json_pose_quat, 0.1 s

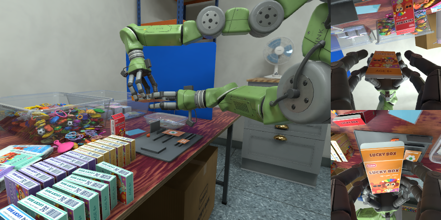R 562 18 164, -37 13 -92, 5 -99 -16, 58, tips 18 -37 147, 18 37 146, -18 36 147, -18 -38 147. L 503 19 149, 99 7 -15, -4 97 23, 67, tips 19 42 147, 18 -41 147, -18 -41 147, -18 41 147. Base. Camera 98 622 269, 52 -83 -20, -85 -53 1
{"right": {"position": [0.562, 0.018, 0.164], "rotation": [0.074, -0.979, -0.040, 0.187], "gripper": 0.058, "thumb": [0.018, -0.037, 0.147], "index": [0.018, 0.037, 0.146], "middle": [-0.018, 0.036, 0.147], "ring": [-0.018, -0.038, 0.147]}, "left": {"position": [0.503, 0.019, 0.149], "rotation": [0.645, 0.061, 0.755, 0.101], "gripper": 0.067, "thumb": [0.019, 0.042, 0.147], "index": [0.018, -0.041, 0.147], "middle": [-0.018, -0.041, 0.147], "ring": [-0.018, 0.041, 0.147]}, "base": [0.000, 0.000, 0.000]}

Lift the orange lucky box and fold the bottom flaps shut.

{"right": {"position": [0.563, 0.018, 0.164], "gripper": 0.043, "thumb": [0.018, -0.035, 0.146], "index": [0.018, 0.032, 0.146], "middle": [-0.018, 0.034, 0.146], "ring": [-0.018, -0.033, 0.147]}, "left": {"position": [0.503, 0.019, 0.147], "rotation": [0.643, 0.068, 0.755, 0.109], "gripper": 0.057, "thumb": [0.019, 0.037, 0.147], "index": [0.018, -0.036, 0.147], "middle": [-0.018, -0.036, 0.147], "ring": [-0.018, 0.037, 0.147]}}
